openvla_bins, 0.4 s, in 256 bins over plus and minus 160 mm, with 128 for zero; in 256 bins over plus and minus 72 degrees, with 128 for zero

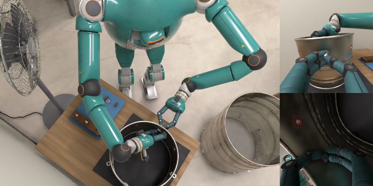R 87 174 1146, 66 -19 73, -71 14 68, 11, tips 0 -17 130, 12 8 130, -12 13 130. L 97 142 1151, -56 76 -32, -82 -48 30, 0, tips 0 3 143, 12 -9 147, -12 -3 144. Base. Camera 1253, 4 -36 -93

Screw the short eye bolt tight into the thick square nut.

129 126 128 128 128 128 34 128 127 128 128 128 128 128 129 129 128 128 128 128 128 128 0 128 128 128 128 128 128 128 128 128 128 128 128
